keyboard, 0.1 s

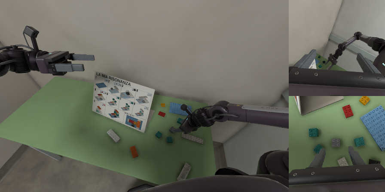R 208 659 347, -30 91 27, 66 -1 75, 62. L -200 234 364, 100 7 7, 9 -30 -95, 110. Base. Head -16 48. Camera 751, 0 75 67, 100 0 0

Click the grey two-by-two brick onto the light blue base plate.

R> a3 f9 w2
